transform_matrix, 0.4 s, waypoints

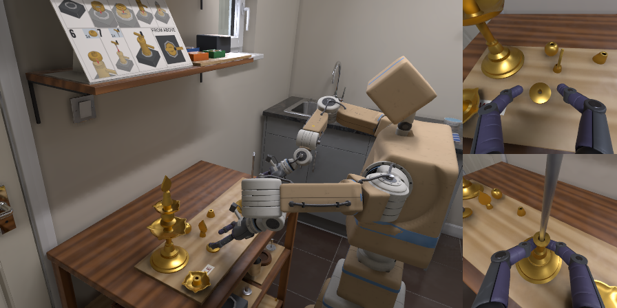R 500 -1 911, 69 39 -61, 50 -86 2, 9, tips 0 -11 145, 0 15 146. L 477 299 864, 78 10 -62, 13 -99 0, 58, tips 0 37 146, 0 -37 147. Base. Camera 26 1028 1550, 45 -80 -40, -86 -51 4
right matrix: 0.523 0.503 0.688 0.500 0.323 -0.864 0.387 -0.001 0.789 0.020 -0.614 0.911; gripper: 0.009; thumb: 0.000 -0.011 0.145; index: 0.000 0.015 0.146
left matrix: 0.614 0.129 0.778 0.477 0.080 -0.992 0.101 0.299 0.785 0.000 -0.620 0.864; gripper: 0.058; thumb: 0.000 0.037 0.146; index: 0.000 -0.037 0.147
base: 0.000 0.000 0.000

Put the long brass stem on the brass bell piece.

right matrix: 0.523 0.505 0.687 0.500 0.324 -0.863 0.388 -0.002 0.789 0.020 -0.614 0.910; thumb: 0.000 -0.014 0.145; index: 0.000 0.017 0.146
left matrix: 0.614 0.129 0.778 0.477 0.080 -0.992 0.101 0.299 0.785 0.000 -0.619 0.864; thumb: 0.000 0.037 0.147
